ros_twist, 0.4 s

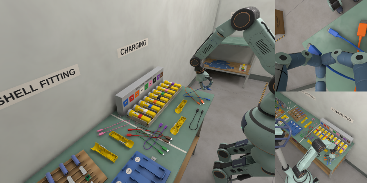R 337 -149 86, -40 -19 -89, 81 37 -45, 0, tips 0 -7 131, 8 3 133, -8 4 133. Base. Camera 198 924 679, 51 -68 -53, -81 -58 -4

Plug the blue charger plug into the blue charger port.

twist: {linear: {x: 0.007, y: 0.054, z: 0.220}, angular: {x: 0.25, y: -0.34, z: 1.02}}
gripper: {position: 0.000}
thumb: {thumb_x: 0.000, thumb_y: 0.006, thumb_z: -0.003}
index: {index_x: -0.008, index_y: -0.004, index_z: -0.006}
middle: {middle_x: 0.006, middle_y: -0.004, middle_z: -0.007}
cmd_vel: {linear: {x: 0.000, y: 0.000}, angular: {z: 0.000}}
